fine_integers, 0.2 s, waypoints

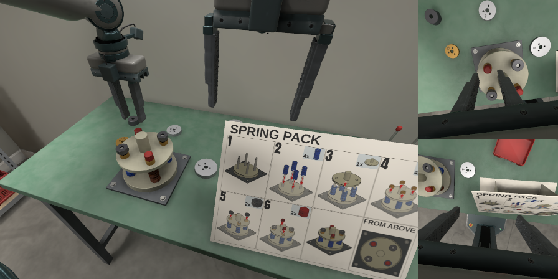R 440 44 339, 0 0 -100, 0 -100 0, 128. L 524 373 194, 0 0 -100, 0 -100 0, 42. Base. Head 17 41. Camera 135 27 521, 72 22 -66, 29 -96 0
43996,4362,33853,31398,-7,-33,12800,52421,37274,19395,31407,30,46,4218,0,0,0,2982,7206

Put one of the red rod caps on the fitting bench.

43982,4373,33855,31405,-7,-19,12800,52434,37341,16810,31408,32,38,3918,-15,-6,5,2974,7205
